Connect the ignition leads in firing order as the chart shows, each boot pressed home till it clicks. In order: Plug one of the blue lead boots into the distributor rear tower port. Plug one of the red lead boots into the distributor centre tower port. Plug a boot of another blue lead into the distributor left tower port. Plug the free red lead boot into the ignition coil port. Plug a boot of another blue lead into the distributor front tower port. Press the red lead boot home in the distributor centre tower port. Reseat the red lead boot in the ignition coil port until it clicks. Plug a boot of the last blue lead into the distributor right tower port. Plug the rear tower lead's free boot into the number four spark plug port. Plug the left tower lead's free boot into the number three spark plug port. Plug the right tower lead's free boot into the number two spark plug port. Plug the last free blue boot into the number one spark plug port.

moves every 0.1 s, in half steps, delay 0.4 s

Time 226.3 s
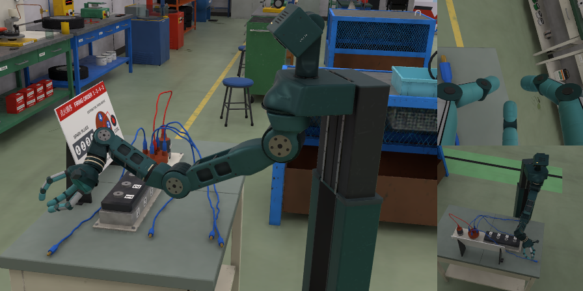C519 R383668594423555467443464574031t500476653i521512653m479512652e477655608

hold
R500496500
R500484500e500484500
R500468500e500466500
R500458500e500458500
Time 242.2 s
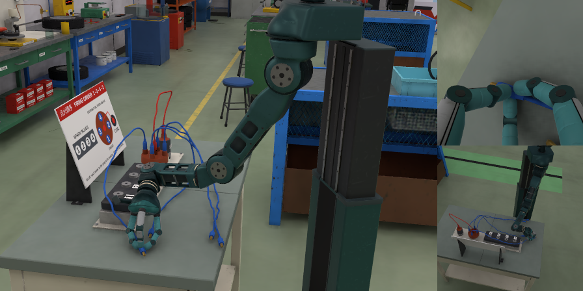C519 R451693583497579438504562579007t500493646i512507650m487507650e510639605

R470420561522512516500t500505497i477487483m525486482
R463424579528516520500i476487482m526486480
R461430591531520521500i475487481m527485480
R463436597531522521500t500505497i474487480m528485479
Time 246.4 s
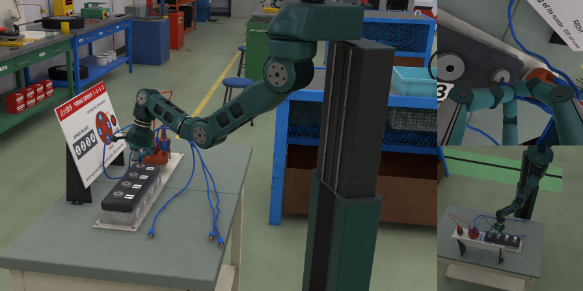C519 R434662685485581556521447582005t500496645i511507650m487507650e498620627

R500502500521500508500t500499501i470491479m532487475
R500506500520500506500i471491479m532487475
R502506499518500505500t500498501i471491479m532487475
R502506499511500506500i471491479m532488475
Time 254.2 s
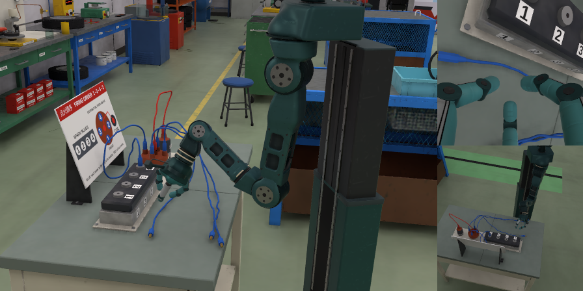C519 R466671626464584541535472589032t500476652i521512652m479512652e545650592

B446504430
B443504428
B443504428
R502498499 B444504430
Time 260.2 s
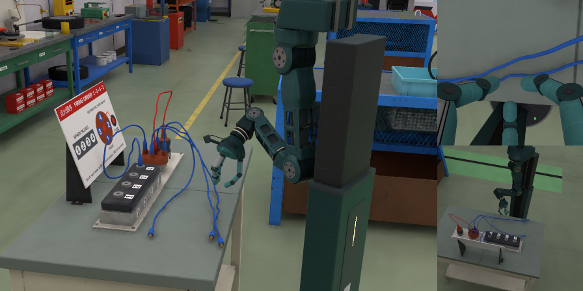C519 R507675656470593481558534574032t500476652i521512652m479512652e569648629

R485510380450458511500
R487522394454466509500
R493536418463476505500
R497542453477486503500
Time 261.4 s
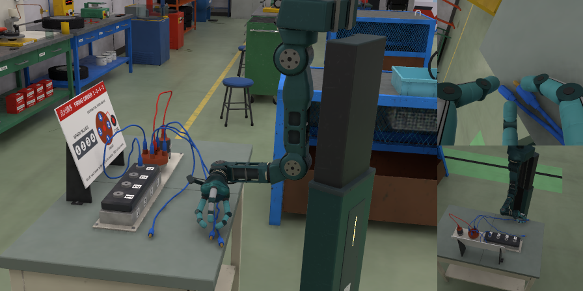C519 R501686606490556418506583556032t500476652i521512652m479512652e567650641

R505520496499494498500
R503526497
R487518499500508500500
R473506503500522500500
R469500505500528500500
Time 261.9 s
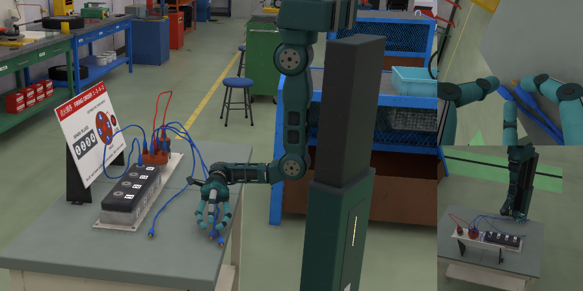C519 R501687606491556418506583556032t500476652i521512652m479512652e566650642

R472500506501526502500
R490506502
R506510499500504500500
R508512499500502500500
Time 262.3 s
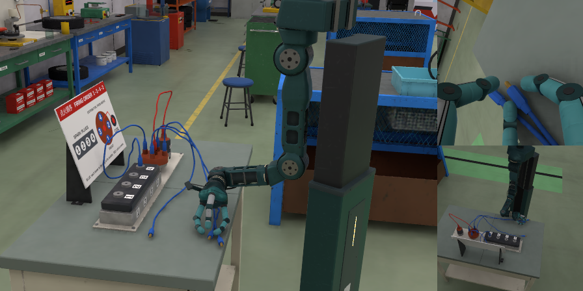C519 R498691605487556418510583555032t500476652i521512652m479512652e566650642

R504512500t500502500i498499500
R500510500t500508500i493496500
R499510498t500503499i498499499m502499499
R497510499t500510496i487493494m514492494
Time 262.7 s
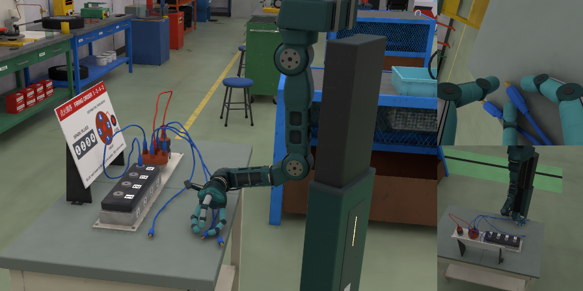C519 R495691606478556420516583554032t500476652i521512652m479512652e569650641

R497510499t500518490i477487485m525485485
R496510500t500524486i471483478m530483479
Rt500516490i472484479
R497510499t500509495i472484479m527484480
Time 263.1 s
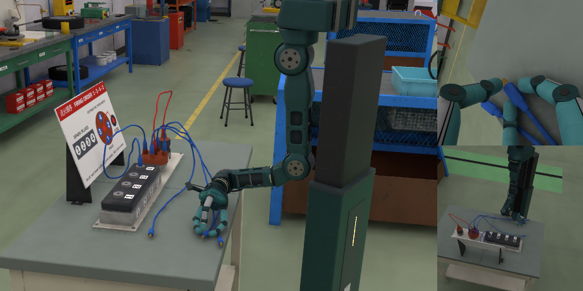C519 R496693606477556420517583553022t500481652i517510651m482510651e569650640

Ri472484479
hold
Rm527484480
R497508499i471483479
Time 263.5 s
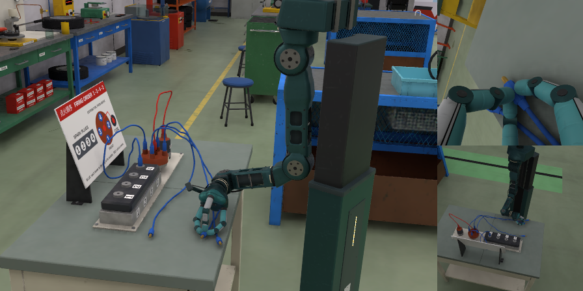C519 R496693606477556420516583553004t500498643i513508650m488507649e569650641

hold
R497506499t500508495m528484479
R497504499i471483478
R497490499
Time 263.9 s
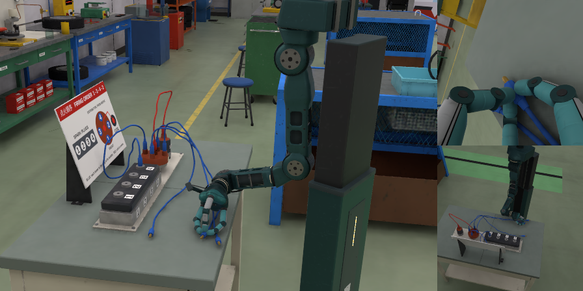C519 R496693606477556420516583553004t500498644i513508650m488507649e569650641

R494470501t500508495
R479442511508496499500m528484479
R462424527517494495500t500507496i472484479m527484480
R440420543526494491500m527485481
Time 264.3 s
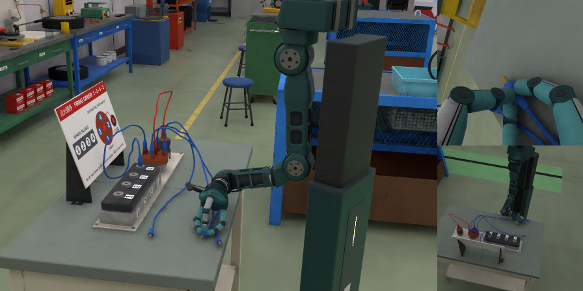C519 R496693606477556420516583554004t500498644i513507651m488507650e569650640

R424424557532494488500t500506496i473485480m526485481
R420426561534496488500t500506497i474485482m525485482
R420424561534500488500t500505497i475486482
R422422562535502489500i476486483m524486483
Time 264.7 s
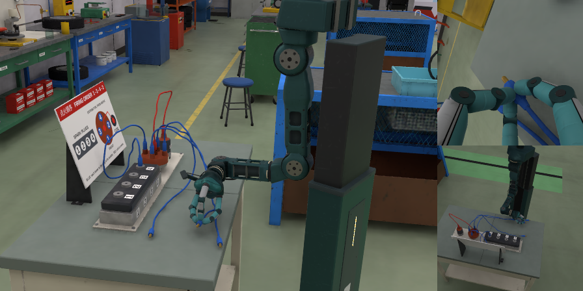C519 R490680610481564425517577562004t500498644i513507651m488507650e563650643

R425424563535504491500t500504498i477486484m523487484
R422432566537508490500t500503498i477487485m522487485
R417446569541514489500i478487485
R411470571547518488500t500502499i479488486m521488487
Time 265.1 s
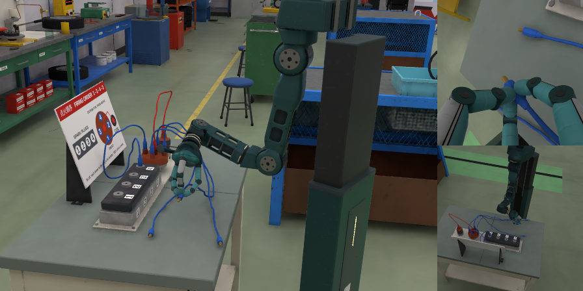C519 R473664624489582444522557579004t500498645i513507651m488507650e538647651

R410494574551520487500m520488487
R415514572554518483500t500501499i480488487
R423526568557514480500m520489487
R437526562560506478500i481489488m519489488
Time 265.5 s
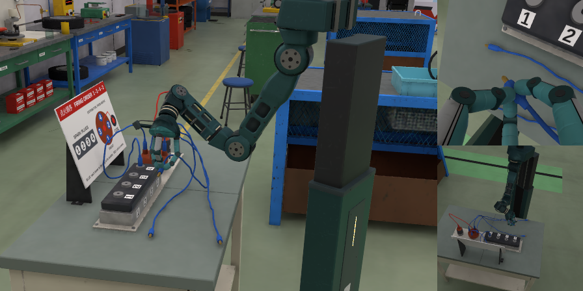C519 R457651638493594467530533589004t500498645i513507651m488507651e520639656

R450522555561498476500t500501500
R464526542555494476500i480489487
R477534532546490480500t500502499m520489487
R491540519528492490500
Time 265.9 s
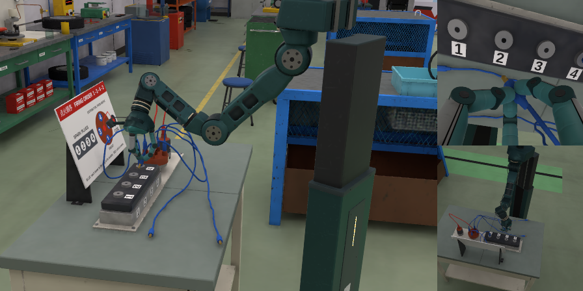C519 R438654657507599512544486588004t500498645i513507651m488507651e497622654

R499540507512494497500t500501499i481489488m518489488
R503526501
Ri482489489
R500502500i481489488
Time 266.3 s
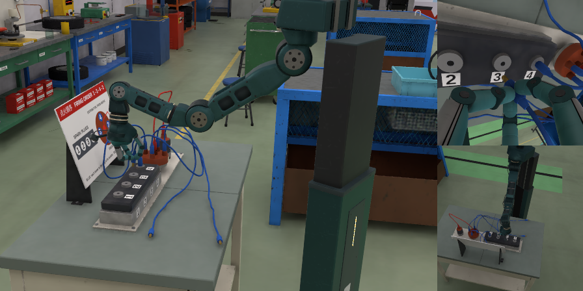C519 R431659667522585547535448578004t500498645i513508651m488507651e489613649

R500502500
Rm519489488
hold
hold
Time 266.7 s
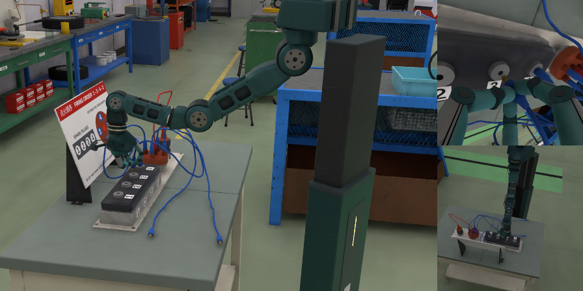C519 R431663667522584550534446577005t500498645i513508651m488507651e490614648

R500502500502500499500
R501504497505498496500
R501504497508496492500
R501506497509494492500
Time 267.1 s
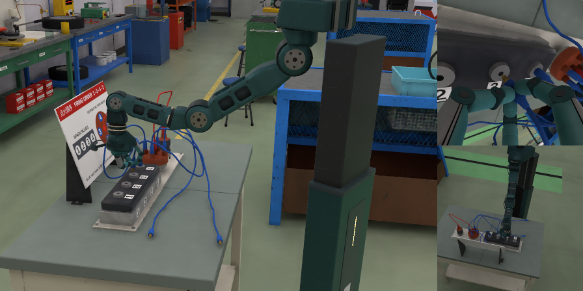C519 R431664667522584550534446577004t500498645i513508651m488507651e490614648

R499508498510496493500
R499512498508496494500
R499512498505496496500
R500512500
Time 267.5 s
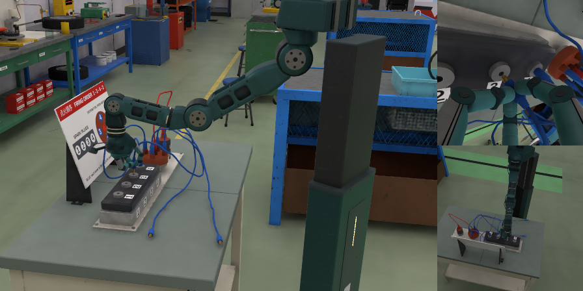C519 R431665667524580555529440575004t500498645i513508651m488507651e488612647

R500510500500500500500
R503508501
hold
R501506502
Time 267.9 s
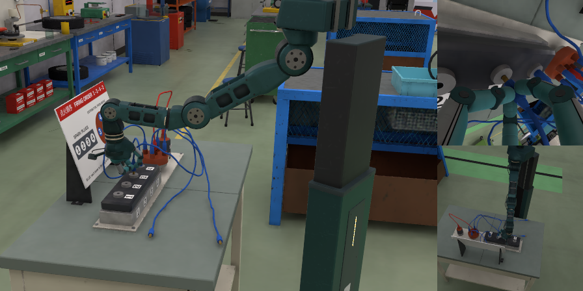C519 R431667667525577558526437573004t500498645i513508651m488507651e487610645

Ri480488487
hold
hold
R501508502
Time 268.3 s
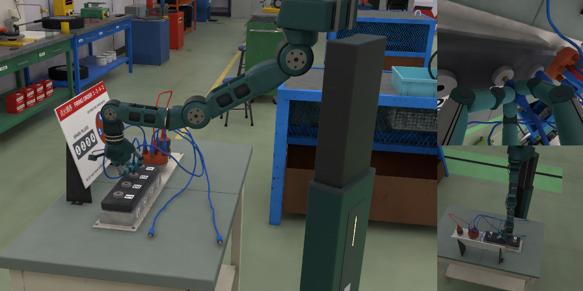C519 R431667667525577558526436573004t500498645i513508651m488507651e487610645

R501510502
R503514501
R501516502
R503520501
R503524503i480488487m519488487
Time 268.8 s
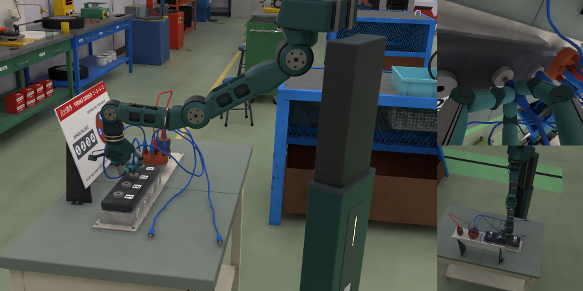C519 R431668667525577558526436573004t500498645i513508651m488507651e487610645

R502526504i480488487m520488487
R502526506t500501500
Ri479487486m520488487
R504520505t500502500
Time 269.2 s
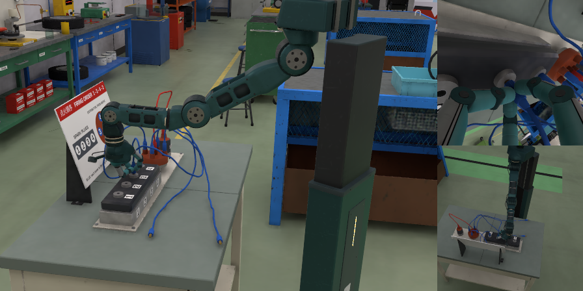C519 R431669667525577559526436572004t500498644i513508651m488507651e487610645

R502512504
R503504503
R503498503t500501499i480488487
R503496503t500501499i481489488m519489488
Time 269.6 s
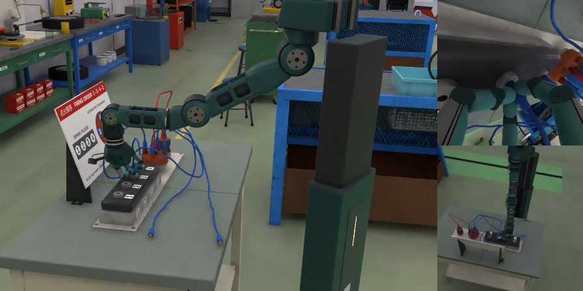C519 R431670667524577559526436572004t500498644i513507651m488507650e486609645

R503496503t500501499i482489488m518490489
Ri482489489
R501496502
R501496502i481489488
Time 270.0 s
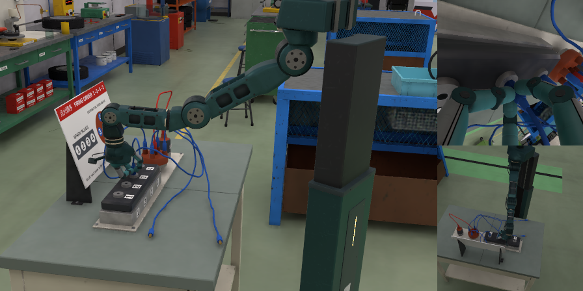C519 R431670667525577558526437573004t500498645i513507651m488507651e487610645

hold
Ri486492492m514492492
R501500502t500501500i495497498m505497498
R500502500t500499500i501500500m499500500
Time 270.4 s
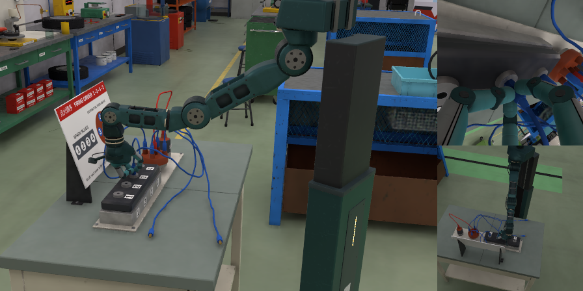C519 R431670667525577558526437573004t500498645i513508651m488507651e487610645

Rt500498500
Rt500497500i501501499m499501499
Rt500497500i501501499m498501499
Rt500493502i504502500m496503500
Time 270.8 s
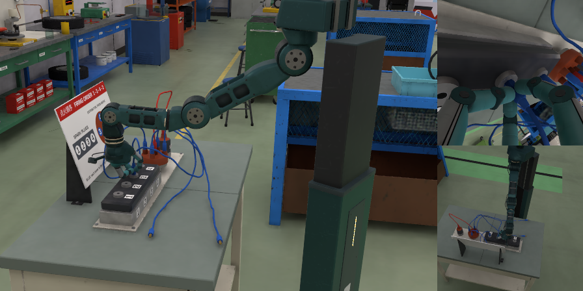C519 R431670667525577558526437573006t500498645i514508652m487507651e487610645

Rt500489505i505503501m494503502
R501498497t500488506i505503501m494503502
R494490487t500490504i502501500m498501501
R488478472498500501500t500493502
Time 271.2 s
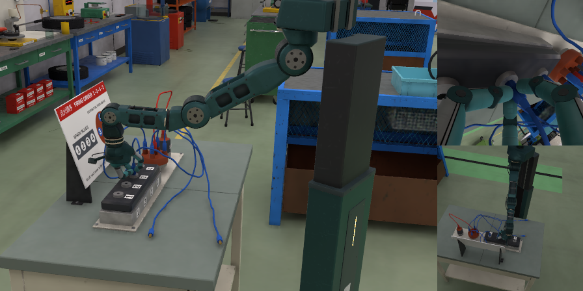C519 R431670667525577558526437573013t500493646i516509651m485509651e487610645

R480458450489502505500t500496501i499500500
R476444430477502508500t500496501i501501501m499501500
R483442427462498512500
R497444432449492518500
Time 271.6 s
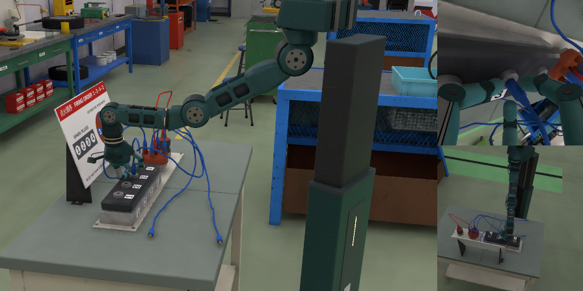C519 R430668664525578558526437573028t500480651i520512652m480511652e486608644

R515452435445486519500
R533460431447480519500
R557476421448476516500
R576494413448474512500
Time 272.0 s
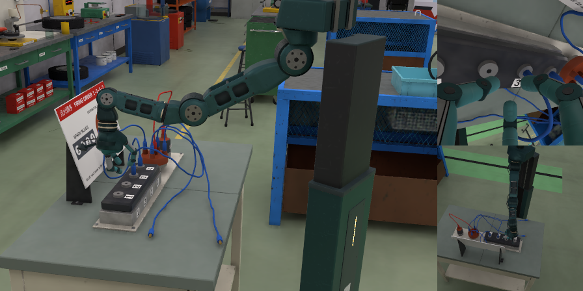C519 R426656648516592536529461587031t500476652i521512653m479512652e487610643

R591514417450474506500
R598530429455476502500
R602544445457480497500
R607554456456482495500
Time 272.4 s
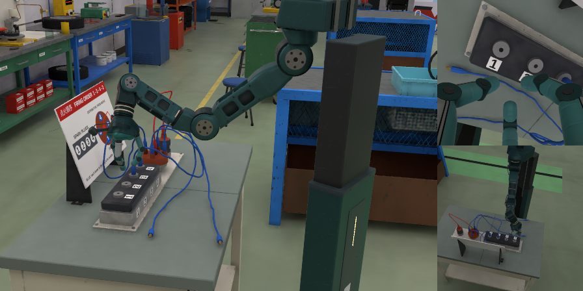C519 R436650629500600499515501599032t500476652i521512653m479512652e498624646

R611558465458486494500
R613556469458488494500
R613554469458490494500
R612554467458492494500
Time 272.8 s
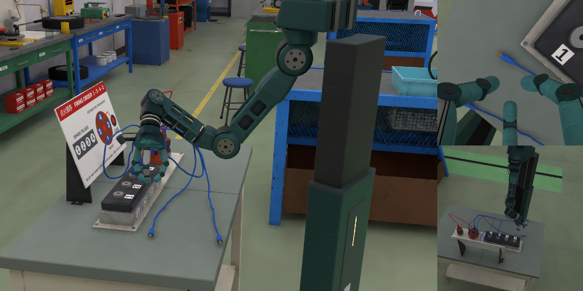C519 R458659615502594467499533594032t500476652i521512653m479512652e517639647

R611552465457494497500
R609550464455496498500
R595556468460498498500
R576562474469500498500
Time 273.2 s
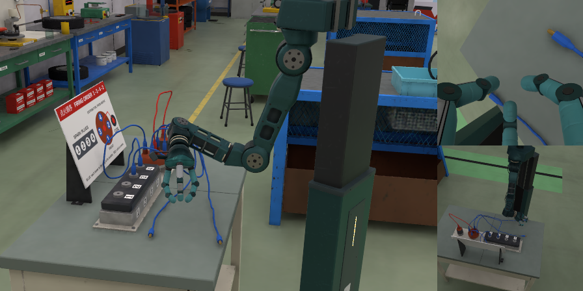C519 R480669608507582443494557582032t500476652i521512653m479512652e535647647

R546556485482500499500
R515542495
R500524500
hold
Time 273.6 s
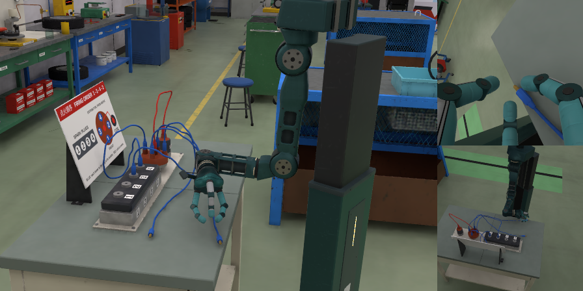C519 R502680600509560421493580560032t500476652i521512653m479512652e558650644

hold
hold
R504502500500504500500
R506504499499510498500
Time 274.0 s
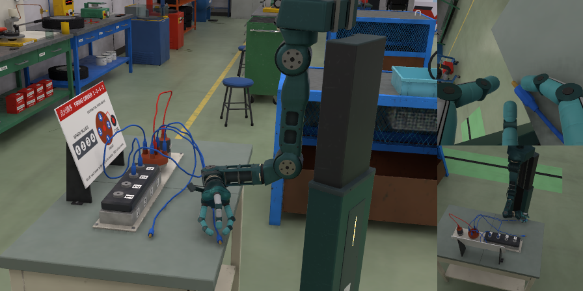C519 R506687599509556418493583556032t500476652i521512653m479512652e561650644

R506514499499512498500
R504522500500512500500
R503524501500510500500
R500520500t500502500i497498500m502499500
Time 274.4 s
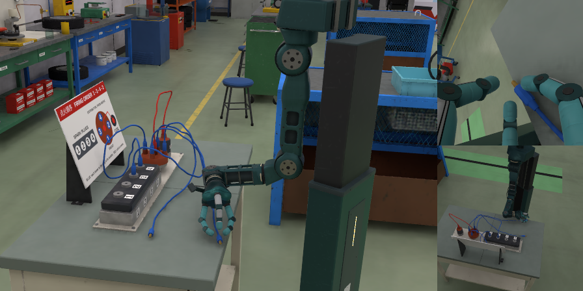C519 R507688599508556418495583556032t500476652i521512653m479512652e562650643

R500514500t500508500i495497500m507496500
Rt500510500m509495500
R500504500t500505500i496498500m504498500
R500504500t500504500i496498500m504498500
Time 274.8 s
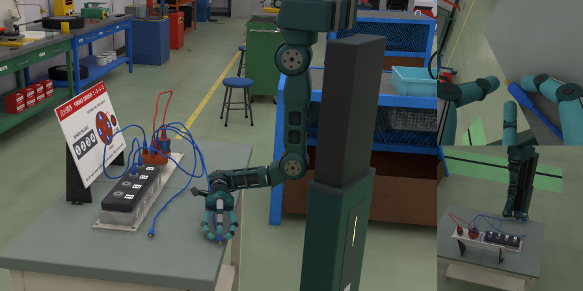C519 R507692599501556417500583556031t500476652i521512653m479512652e566650642

R502506499t500503498i494497497m506497497
Rt500509495i488493493m513492492
Rt500512493i483490489m518489488
R499506498
